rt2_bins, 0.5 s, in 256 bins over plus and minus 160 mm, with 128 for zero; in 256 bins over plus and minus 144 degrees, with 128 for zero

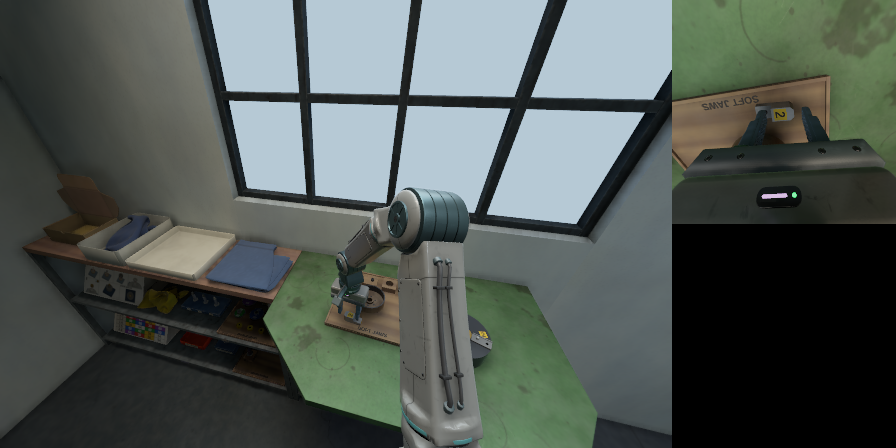R 535 14 50, 0 0 -100, 51 86 0, 50. Base. Camera 12 137 736, 84 -13 -53, -15 -99 0

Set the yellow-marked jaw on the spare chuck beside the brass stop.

0 128 128 123 128 128 128 139 128 128 128
